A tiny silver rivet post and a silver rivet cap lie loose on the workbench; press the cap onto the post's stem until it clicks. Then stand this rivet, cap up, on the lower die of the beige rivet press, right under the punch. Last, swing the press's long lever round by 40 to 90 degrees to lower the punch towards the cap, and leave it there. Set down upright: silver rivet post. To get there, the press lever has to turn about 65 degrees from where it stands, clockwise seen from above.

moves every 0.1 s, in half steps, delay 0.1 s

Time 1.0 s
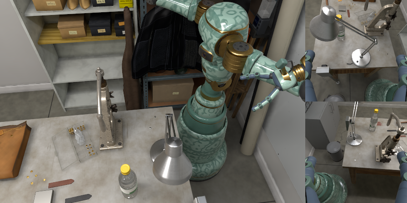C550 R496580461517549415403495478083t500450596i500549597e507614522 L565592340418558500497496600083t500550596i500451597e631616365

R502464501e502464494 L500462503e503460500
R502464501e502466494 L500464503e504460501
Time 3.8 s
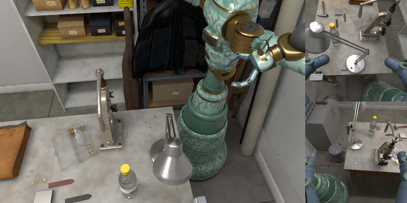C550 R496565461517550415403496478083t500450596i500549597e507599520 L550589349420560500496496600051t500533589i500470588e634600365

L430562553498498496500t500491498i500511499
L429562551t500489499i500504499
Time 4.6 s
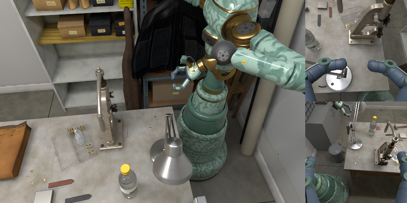C550 R496565461517550415403496478083t500450596i500549597e507599520 L519618371423564498494497600020t500517584i500486584e611597352

L447578543498498496500t500491494i500516490
L454584541498498496500t500499500i500499500
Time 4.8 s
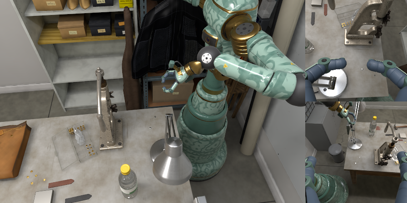C550 R496565461517550415403496478083t500450596i500549597e507599520 L511629377425566497494497600017t500516584i500488584e596605348

L461590538499498494500
L472596534499496494500
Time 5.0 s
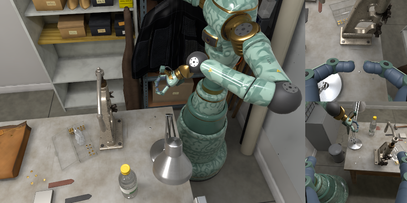C550 R496565461517550415403496478083t500450596i500549597e507599520 L506639382426567496493498600008t500512582i500493581e588611347

L482600527498496496500
L496602519498498496500e471544508
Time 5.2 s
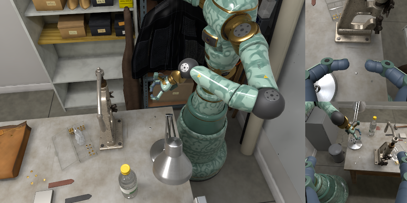C550 R496565461517550415403496478083t500450596i500549597e507599520 L503650385428569495491498600017t500514584i500487584e583618348

L508602513499498494500
L516602509499498494500
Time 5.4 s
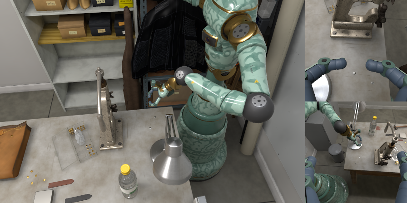C550 R496565461517550415403496478083t500450596i500549597e507599520 L502658387428570495491499600018t500515584i500486584e581620349

L520604507499498494500
L521600506499498494500
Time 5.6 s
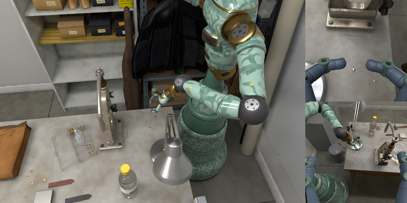C550 R496565462517550415403496478083t500450596i500549597e507599520 L504673388431572494490499599018t500515584i500486584e580627351

L521590506498498496500
L516568505498498496500e505542516
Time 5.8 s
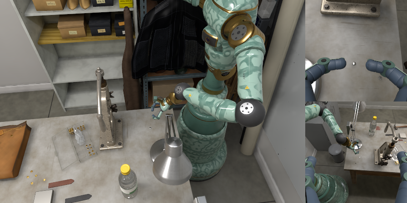C550 R496565462517550415403496478083t500450596i500549597e507599520 L506684388432573493489500599018t500515584i500486585e580632353

L510544503e509536514
L506520502
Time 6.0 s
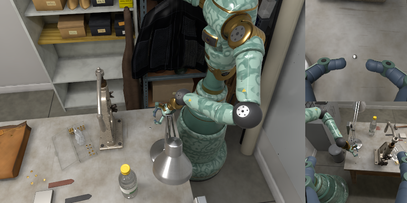C550 R496565461517550415403496478083t500450596i500549597e507599520 L508691389433574492488500599018t500515584i500486585e581636354

hold
hold
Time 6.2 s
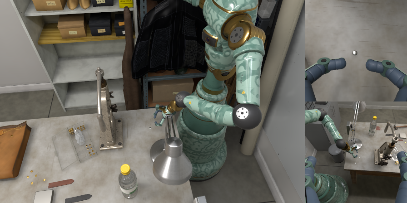C550 R496565461517550415403496478083t500450596i500549597e507599520 L508692389433574492489500599018t500515584i500486585e582636355

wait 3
L503496500
hold
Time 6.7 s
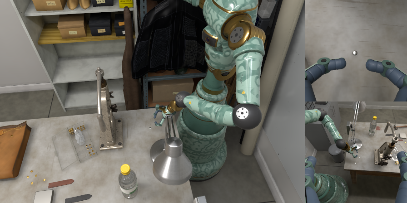C550 R496565461517550415403496478083t500450596i500549597e507599520 L508692389433574492489500599018t500515584i500486585e582636354

hold
hold
Le504510505
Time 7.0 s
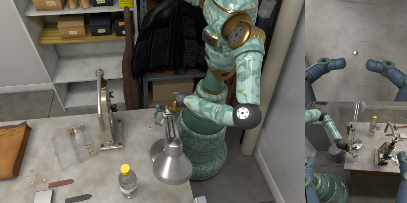C550 R496565461517550415403496478083t500450596i500549597e507599520 L508692389433574492489500599018t500515584i500486585e582636354

Le516524512
Le525534516
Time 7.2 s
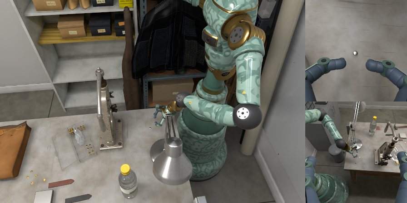C550 R496565462517550415403496478083t500450596i500549597e507599520 L508692389433574492489500599018t500515584i500486585e584638355

L502498501e529540522
Le530542527
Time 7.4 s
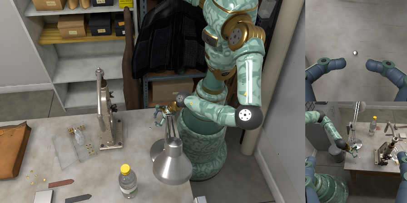C550 R496565462517550415403496478083t500450596i500549597e507599520 L508692389433574492489500599018t500515584i500486585e587642358

Le530544533
Le529548537
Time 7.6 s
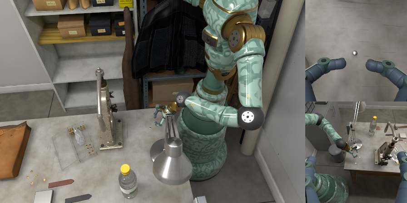C550 R496565461517550415403496478083t500450596i500549597e507599520 L508692389433574492489500599018t500515584i500486585e590647361

Le529550544
Le527552553
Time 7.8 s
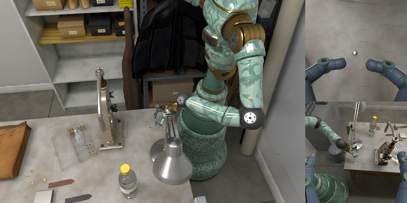C550 R496565462517550415403496478083t500450596i500549597e507599520 L508692389433574492489500599018t500515584i500486585e594652366

Le524552561
Le519552567
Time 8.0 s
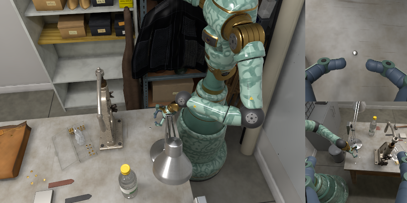C550 R496565462517550415403496478083t500450596i500549597e507599520 L508692389433574492488500599018t500515584i500486585e596655369

Le515548576
Le509542572
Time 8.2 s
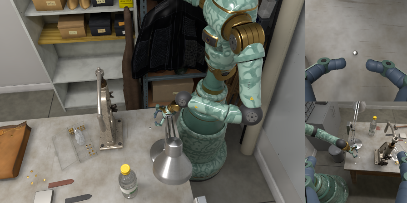C550 R496565462517550415403496478083t500450596i500549597e507599520 L508692389433574492488500599018t500515584i500486585e598661376

hold
Le499508514
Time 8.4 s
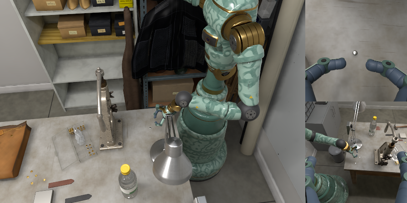C550 R496565462517550415403496478083t500450596i500549597e507599520 L508692389433574492488500599018t500515584i500485585e600666385

hold
hold
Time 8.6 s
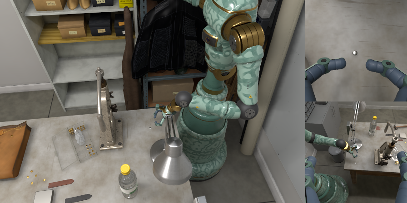C550 R496565462517550415403496478083t500450596i500549597e507599520 L508692389433574492488500599018t500515584i500486585e600666386

hold
L500504500501500488500t500498499i500503499
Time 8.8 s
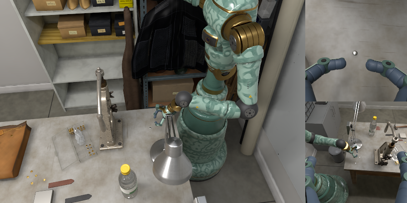C550 R496565462517550415403496478083t500450596i500549597e507599520 L508692389433574492488500599018t500515584i500486585e600666386

L496510499502500477500t500496498i500507497
L493514500503500470500t500500501i500501500
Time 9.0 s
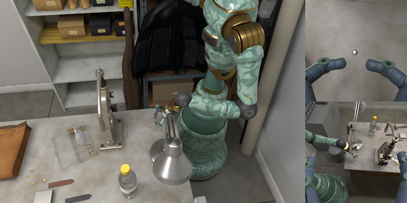C550 R496565462517550415403496478083t500450596i500549597e507599520 L508693389436576492488500599018t500514584i500486584e598666386

L493516500504500465500t500501501
L491516498504500465500i500497502
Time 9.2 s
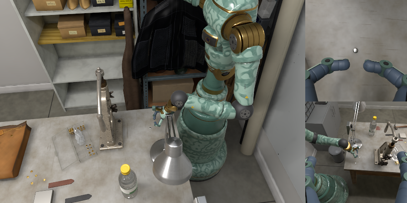C550 R496565462517550415403496478083t500450596i500549597e507599520 L507695389448585493488501599013t500513584i500489583e590667384

L491516498504500465500
L494516498505500464500
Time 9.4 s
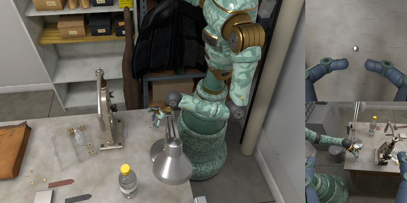C550 R496565462517550415403496478083t500450596i500549597e507599520 L506697388457590494489501599015t500514584i500487584e587667384

L493518500505500464500
L493518500504500465500
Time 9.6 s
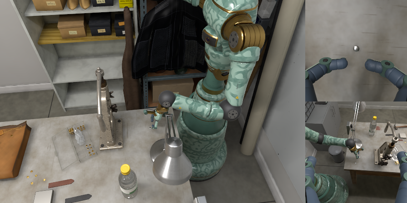C550 R496565462517550415403496478083t500450596i500549597e507599520 L506699388470595496489501599016t500514584i500487585e581666384

L493516500505500466500
L493512500504500471500
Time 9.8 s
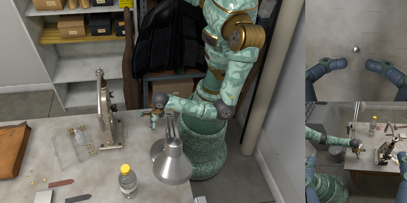C550 R496565462517550415403496478083t500450596i500549597e507599520 L505701388486599498489501599016t500514584i500487585e572665385

L496510499501500478500
L498504499501500488500
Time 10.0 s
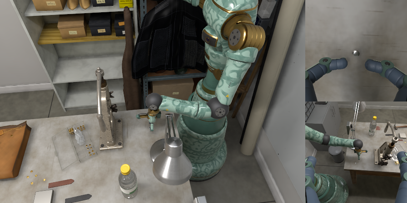C550 R496565462517550415403496478083t500450596i500549597e507599520 L504703388496600499489500599016t500514584i500487585e568664386

hold
L503498500
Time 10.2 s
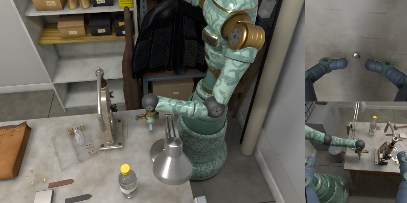C550 R496565462517550415403496478083t500450596i500549597e507599520 L504703388500600500489500599016t500514584i500487585e567664386

hold
hold
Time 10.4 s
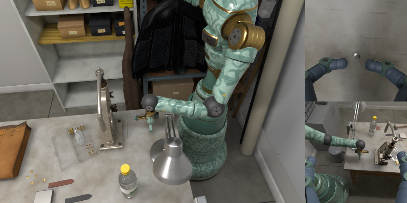C550 R496565462517550415403496478083t500450596i500549597e507599520 L504703388500600500489500599016t500514584i500487585e567664386

hold
L503500500
hold
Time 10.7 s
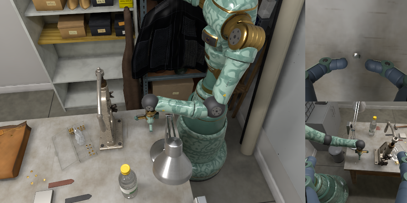C550 R496565462517550415403496478083t500450596i500549597e507599520 L504703388500600500489500599016t500514584i500487585e567664386

hold
hold
L502506501
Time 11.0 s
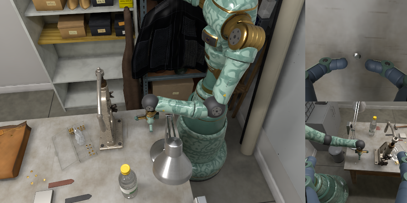C550 R496565462517550415403496478083t500450596i500549597e507599520 L504703388500600500489500599016t500514584i500487585e567664386

L502514501
L503514500
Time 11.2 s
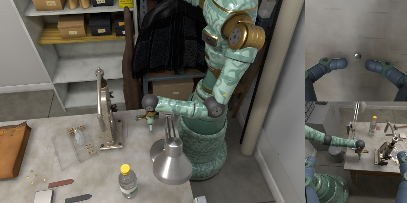C550 R496565462517550415403496478083t500450596i500549597e507599520 L504705388500600500489500599016t500514584i500487585e568664386

L503508500
hold
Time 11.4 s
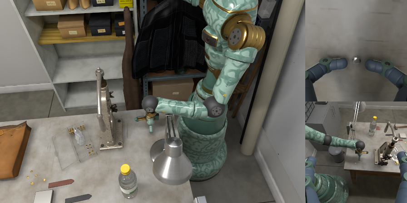C550 R496565462517550415403496478083t500450596i500549597e507599520 L504706388500600500489500599016t500514584i500487585e568664386

L503502500
hold
hold
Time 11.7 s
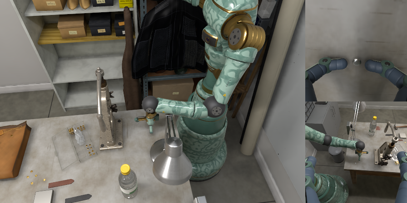C550 R496565462517550415403496478083t500450596i500549597e507599520 L504706388499600500489500599016t500514584i500487584e568664386

Lt500495501i500504501
hold
Li500505501
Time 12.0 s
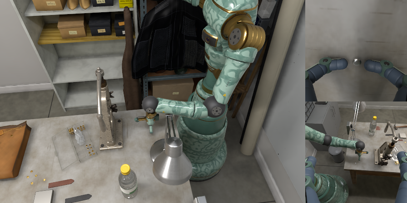C550 R496565462517550415403496478083t500450596i500549597e507599520 L504706388499600500489500599013t500512584i500488584e568664386

Lt500497500i500505500
Li500505500
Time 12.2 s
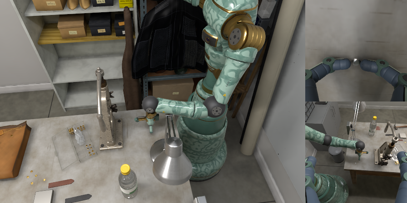C550 R496565462517550415403496478083t500450596i500549597e507599520 L504706388499600500489500599008t500509584i500490584e568664386

Lt500498500i500505500
Lt500501500i500502500
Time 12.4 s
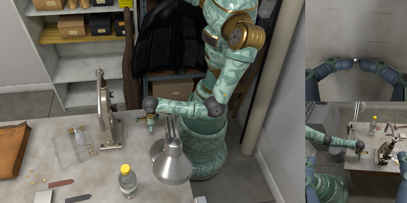C550 R496565462517550415403496478083t500450596i500549597e507599520 L504706388499600500489500599005t500508584i500492584e568664386

Li500502499
L502500501t500500499
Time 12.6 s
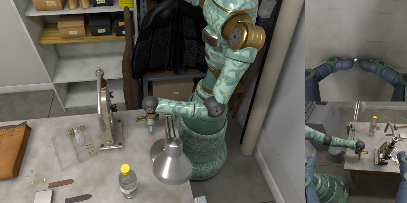C550 R496565462517550415403496478083t500450596i500549597e507599520 L504706388499600500489500599005t500509584i500493584e568664386

R503498500 L502496501t500498499i500502499
L502488501t500498500
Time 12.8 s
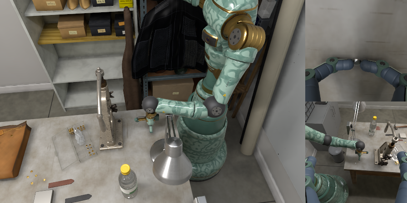C550 R496565462517550415403496478083t500450596i500549597e507599520 L504706388500600500489500599005t500509583i500493584e568664386

L503478500
L504472505
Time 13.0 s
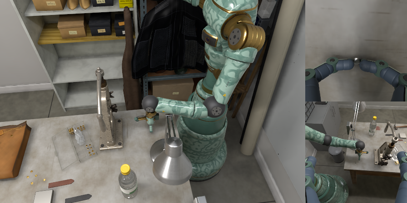C550 R496565462517550415403496478083t500450596i500549597e507599520 L504704388500600500489500599004t500508584i500493584e568664386

L508474516i500502499
L514482531e503502502
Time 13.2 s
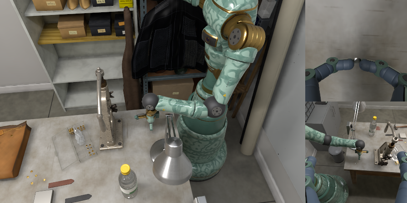C550 R496565462517550415403496478083t500450596i500549597e507599520 L504701389500600500489500599004t500508584i500493584e568664386

L519490547
L522498554
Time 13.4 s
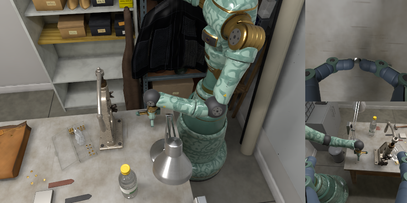C550 R496565462517550415403496478083t500450596i500549597e507599520 L506700394500600500489500599004t500508584i500493584e569665387

L521500551
L515502539
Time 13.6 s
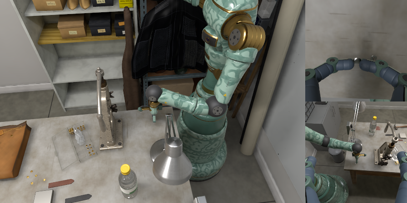C550 R496565462517550415403496478083t500450596i500549597e507599520 L508700399499600500489500599004t500508584i500493584e570666388

L510508523
L506508509
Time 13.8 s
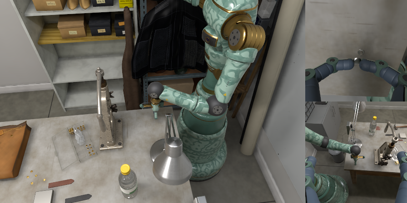C550 R496565462517550415403496478083t500450596i500549597e507599520 L509701403500600500489500599004t500508584i500493584e571667391

L503504502
hold
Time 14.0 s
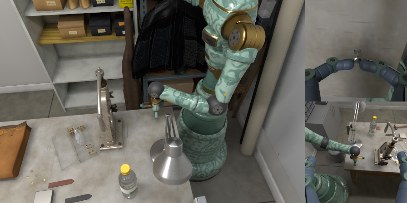C550 R496565462517550415403496478083t500450596i500549597e507599520 L510702403500600500489500599004t500508584i500493584e571667391

hold
L502502501
L502506501
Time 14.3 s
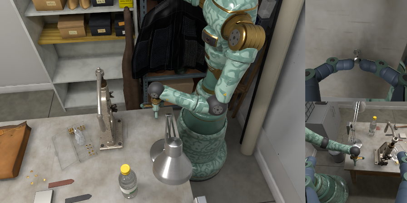C550 R496565462517550415403496478083t500450596i500549597e507599520 L510702403500600500489500599004t500508584i500493584e571668391

L502508501
L501506498
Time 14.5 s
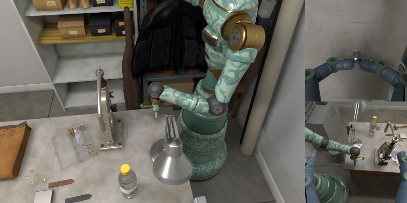C550 R496565462517550415403496478083t500450596i500549597e507599520 L510703403500600500489500599004t500508584i500493584e572668391

L501504498
L503504500
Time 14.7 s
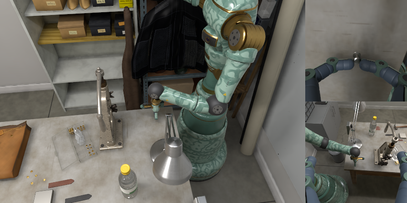C550 R496565462517550415403496478083t500450596i500549597e507599520 L509704403500600500489500599004t500508584i500493584e572668391

hold
hold
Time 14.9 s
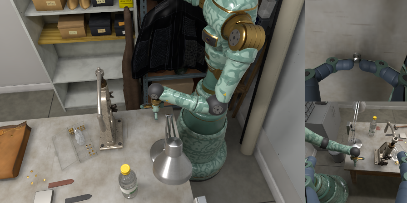C550 R496565462517550415403496478083t500450596i500549597e507599520 L510704403499600500489500599005t500508584i500493584e572668392

hold
hold
